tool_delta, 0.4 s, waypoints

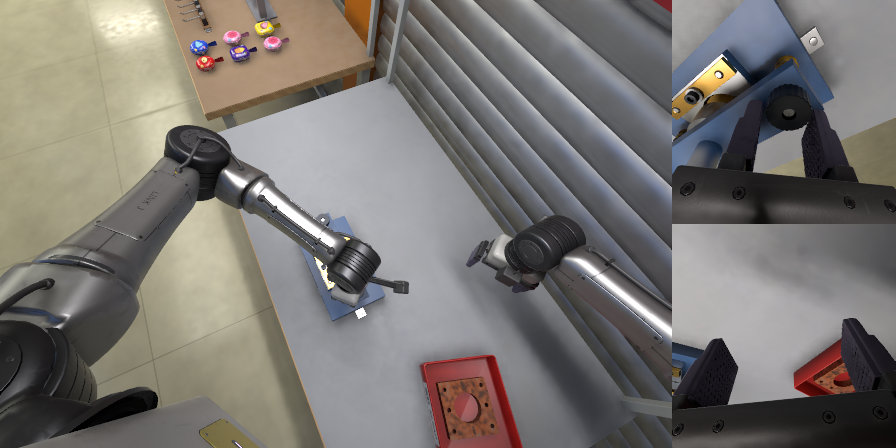R 346 629 170, 0 100 0, 84 0 -54, 94. L 31 678 144, 0 100 0, -37 0 -93, 38. Base. Head 33 66. Camera 798, 0 91 41, 100 0 0

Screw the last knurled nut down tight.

R500500500 L518500500500500500500 B500500500 E500500
